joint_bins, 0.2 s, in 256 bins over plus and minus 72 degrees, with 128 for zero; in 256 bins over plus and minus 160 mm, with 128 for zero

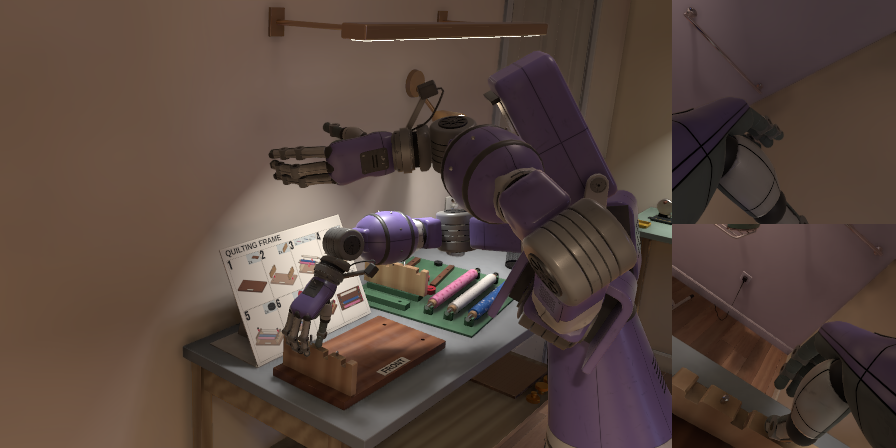R joints 90 24 -81 82 90 -57 -22, 510 34 107, 1 -1 -100, 26 96 0, 28, tips 14 24 124, 21 68 126, 4 68 126, -13 68 121. L joints 34 123 24 132 -112 69 1, 405 301 589, 96 -27 0, -26 -93 28, 96, tips 15 12 123, 21 -106 124, 4 -106 125, -13 -107 122. Torso joints 514. Base. Camera -84 1256 805, 39 -87 -30, -90 -42 4

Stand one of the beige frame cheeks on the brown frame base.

130 128 129 129 129 126 130 81 129 129 129 128 128 128 128 128 128 128 128 128 128 128 128 128 128 128 128 255 128 128 128 128 128 128 128 128 128 128 128 128 128 128 128 128
